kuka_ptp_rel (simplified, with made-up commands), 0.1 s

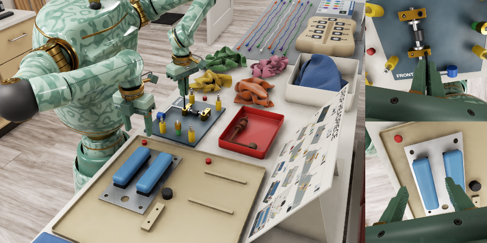R joints 123 59 -106 137 -112 100 -45, 371 -224 141, 0 1 -100, 100 0 0, 64. L joints 126 22 -113 123 -100 79 -133, 381 65 113, -1 1 -100, -42 -91 0, 4. Torso joints 241. Base. Camera 881 -894 737, -39 72 -57, 90 44 -6

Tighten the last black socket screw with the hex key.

R: PTP_REL {A1 0.00, A2 -0.06, A3 0.01, A4 -0.01, A5 0.01, A6 0.01, A7 0.05}
L: PTP_REL {A1 0.18, A2 -0.03, A3 -0.20, A4 -0.02, A5 0.25, A6 -0.27, A7 -5.06}
L: GRIP(0.1)
